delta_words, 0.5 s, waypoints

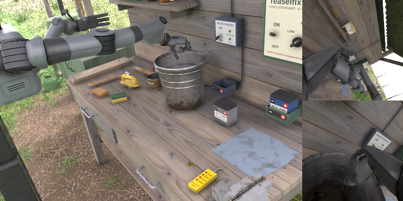R 97 481 1366, 27 93 23, 93 -32 20, 41, tips 17 7 124, 27 86 125, 6 44 75, -13 41 66. L -326 253 1439, 58 -15 -80, -82 -6 -57, 96, tips 17 13 122, 29 -106 124, 6 -107 125, -18 -107 121. Camera 1614, -7 47 88, 99 15 0

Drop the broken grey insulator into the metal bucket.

R left 36 up 88 near 33 open 29t500480498i502520499m500500500r500501500 L left 1
